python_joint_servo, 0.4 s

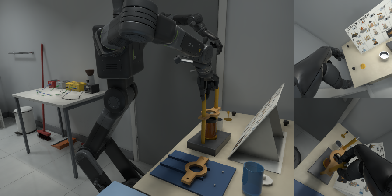R joints 107 53 -121 115 104 -34 -20, 402 -139 257, 0 0 -100, 33 94 0, 10, tips 15 33 124, 24 58 126, 7 59 126, -10 40 61, -21 40 56. L joints -30 118 37 115 96 -50 28, 449 288 417, 0 0 -100, -95 30 0, 70, tips 15 -4 124, 24 -89 126, 6 -90 126, -10 -40 66, -22 -39 59. Torso joints 375. Base. Camera 369 -1037 503, -23 94 -27, 97 23 -5
right.servo_j([1.859, 0.926, -2.108, 2.002, 1.821, -0.600, -0.356])
right.gripper.move(0.010)
right.move_thumb(0.015, 0.033, 0.124)
right.move_index(0.024, 0.058, 0.126)
right.move_middle(0.007, 0.059, 0.126)
right.move_ring(-0.010, 0.040, 0.061)
right.move_little(-0.021, 0.040, 0.056)
left.servo_j([-0.525, 2.052, 0.647, 1.999, 1.680, -0.865, 0.496])
left.gripper.move(0.070)
left.move_thumb(0.015, -0.004, 0.124)
left.move_index(0.024, -0.089, 0.126)
left.move_middle(0.006, -0.090, 0.126)
left.move_ring(-0.010, -0.040, 0.066)
left.move_little(-0.022, -0.039, 0.059)
torso.move(0.375)
base.move(0.000, 0.000, 0.000)

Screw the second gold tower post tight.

right.servo_j([1.836, 0.950, -2.067, 2.188, 1.094, -0.720, 0.741])
right.gripper.move(0.000)
right.move_thumb(0.016, 0.046, 0.120)
right.move_index(0.022, 0.050, 0.123)
right.move_middle(0.006, 0.052, 0.123)
right.move_ring(-0.010, 0.041, 0.057)
right.move_little(-0.021, 0.041, 0.052)
left.servo_j([-0.521, 2.052, 0.649, 1.998, 1.684, -0.869, 0.494])
left.gripper.move(0.071)
left.move_ring(-0.010, -0.040, 0.065)
left.move_little(-0.021, -0.039, 0.059)
torso.move(0.373)
